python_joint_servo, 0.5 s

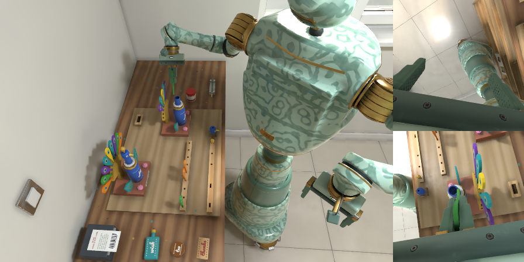R joints -36 27 67 116 130 -131 -19, 166 -510 288, 40 36 -85, 67 -74 0, 6. L joints 112 73 -110 138 126 -103 96, 291 288 387, 0 0 -100, 0 -100 0, 110. Torso joints 561. Base. Camera 709 253 1126, -39 -45 -80, -71 70 -5
right.servo_j([-0.620, 0.475, 1.168, 2.032, 2.261, -2.293, -0.323])
right.gripper.move(0.006)
left.servo_j([1.950, 1.279, -1.923, 2.410, 2.202, -1.801, 1.673])
left.gripper.move(0.110)
torso.move(0.561)
base.move(0.000, 0.000, 0.000)

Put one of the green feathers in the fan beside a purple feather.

right.servo_j([-0.516, 0.517, 1.283, 1.480, 2.377, -2.423, -0.696])
left.servo_j([1.949, 1.278, -1.923, 2.408, 2.201, -1.801, 1.672])
